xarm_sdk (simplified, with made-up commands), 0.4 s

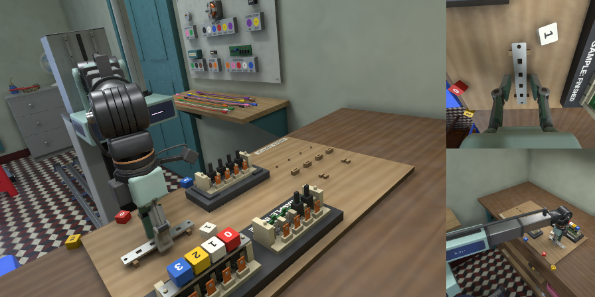R 773 -190 36, 0 0 -100, 100 -1 0, 38. Base. Camera 1196 -319 352, -76 53 -38, 62 77 -15
arm.set_servo_cartesian([772.7, -189.7, 35.9, -179.9, -0.2, 89.7])
arm.set_gripper_position(335)
base.move(0.0, 0.0, 0.0)

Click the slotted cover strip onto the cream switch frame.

arm.set_servo_cartesian([772.7, -189.8, 35.8, -179.9, -0.2, 89.7])
arm.set_gripper_position(127)
base.move(-0.1, 0.0, 0.0)
